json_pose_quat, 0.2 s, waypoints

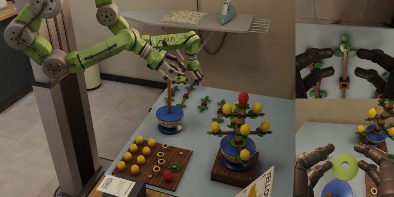R 531 -30 301, 83 11 -54, 13 -99 0, 33, tips 18 -25 146, 18 24 145, -18 33 146, -18 -32 147. L 457 368 36, 0 0 -100, 100 3 0, 35, tips 18 26 131, 18 -25 130, -18 -25 131, -18 25 130. Base. Camera 888 -1132 899, -36 77 -52, 92 39 -5
{"right": {"position": [0.531, -0.030, 0.301], "rotation": [0.031, -0.876, -0.058, -0.478], "gripper": 0.033, "thumb": [0.018, -0.025, 0.146], "index": [0.018, 0.024, 0.145], "middle": [-0.018, 0.033, 0.146], "ring": [-0.018, -0.032, 0.147]}, "left": {"position": [0.457, 0.368, 0.036], "rotation": [0.001, 0.695, 0.719, -0.002], "gripper": 0.035, "thumb": [0.018, 0.026, 0.131], "index": [0.018, -0.025, 0.130], "middle": [-0.018, -0.025, 0.131], "ring": [-0.018, 0.025, 0.130]}, "base": [0.000, 0.000, 0.000]}

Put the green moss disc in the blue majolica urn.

{"right": {"position": [0.521, 0.000, 0.313], "rotation": [0.038, -0.875, -0.072, -0.478], "thumb": [0.018, -0.025, 0.145], "middle": [-0.018, 0.026, 0.146], "ring": [-0.018, -0.025, 0.146]}, "left": {"index": [0.018, -0.025, 0.131], "middle": [-0.018, -0.026, 0.131], "ring": [-0.018, 0.025, 0.131]}}
